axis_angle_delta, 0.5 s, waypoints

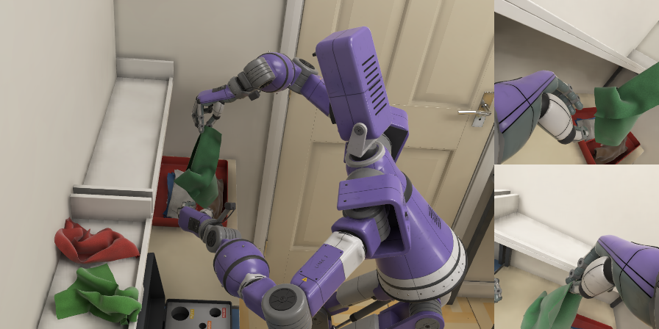R 544 -81 408, 18 20 -96, 97 12 21, 0, tips 15 39 125, 25 47 125, 6 50 127, -10 43 56. L 507 63 232, 0 -89 -45, -100 0 -1, 30, tips 15 -24 124, 24 -69 126, 6 -69 126, -10 -40 66. Base. Camera 242 1267 1305, 10 -80 -59, -98 -19 9

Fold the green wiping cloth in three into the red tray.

right position: 0.0 0.0 0.0; rotation: -0.60 -0.51 -0.62 0.7; thumb: 0.2 2.4 -1.0; index: -0.3 -0.8 -0.3; middle: -0.1 -1.3 -0.8; ring: 0.0 -0.1 0.0
left position: 0.1 -0.4 -1.6; rotation: -0.95 0.27 0.15 2.8; gripper: 3.0; thumb: 0.0 0.0 0.0; index: 0.0 -0.1 0.0; middle: 0.0 -0.1 0.0; ring: 0.0 0.0 0.0
base: 0.0 0.0 0.0
